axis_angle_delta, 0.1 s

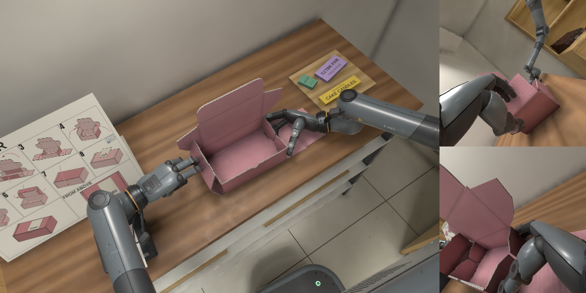R 545 -86 37, -15 95 -27, 99 13 -12, 96, tips 15 -28 115, 30 116 119, 6 113 126, -12 41 106. L 518 181 93, 27 -67 -70, -2 72 -69, 48, tips 17 -14 123, 26 -79 124, 6 -79 125, -13 -40 67. Base. Camera 158 201 858, 46 -15 -88, -43 -90 -7

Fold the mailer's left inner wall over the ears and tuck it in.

right position: -0.2 0.1 -0.6; rotation: 0.31 0.90 -0.32 0.5; thumb: 0.1 0.5 0.3; index: -0.1 -0.4 0.2; middle: 0.0 -1.1 0.2; ring: -0.1 0.6 0.3
left position: 0.4 -2.4 -0.3; rotation: -0.44 -0.11 -0.89 3.3; thumb: 0.0 -0.1 0.0; index: 0.0 0.0 0.0; middle: 0.0 0.1 0.0; ring: 0.0 0.0 0.0
base: 0.0 0.0 0.0
